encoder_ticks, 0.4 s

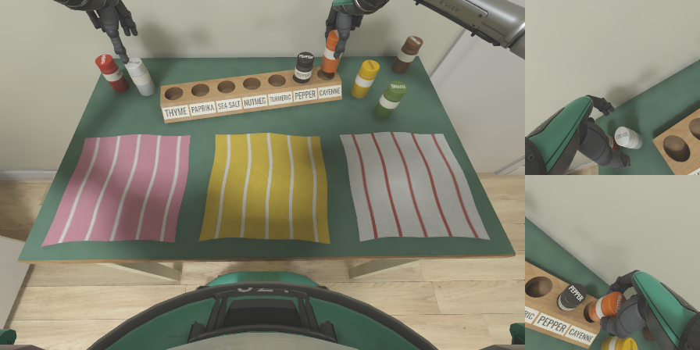R joints 82 37 -76 76 -124 61 -142, 671 -174 119, 0 0 -100, 100 9 0, 37, tips 15 18 124, 23 70 126, 6 70 125, -10 43 56, -22 42 51. L joints 79 54 -70 84 56 -64 40, 643 309 142, 0 0 -100, -99 -12 0, 83, tips 15 2 124, 24 -96 126, 7 -96 125, -10 -40 66, -21 -39 59. Torso joints 248. Base. Head 0 55. Camera 121 0 481, 47 0 -88, 0 -100 0
2982,2468,1183,2912,632,2745,427,37,15,18,124,23,70,126,6,70,125,-10,43,56,-22,42,51,2948,2658,1254,3003,2691,1314,2498,83,15,2,124,24,-96,126,7,-96,125,-10,-40,66,-21,-39,59,248,0,0,2048,2048,2675

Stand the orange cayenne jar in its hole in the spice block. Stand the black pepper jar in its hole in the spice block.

2974,2467,1179,2909,625,2733,432,22,16,38,120,23,59,123,6,60,122,-10,43,56,-22,42,51,2939,2666,1256,2993,2691,1328,2492,83,15,2,124,23,-96,126,7,-96,125,-10,-40,66,-21,-39,59,248,0,0,2048,2048,2674
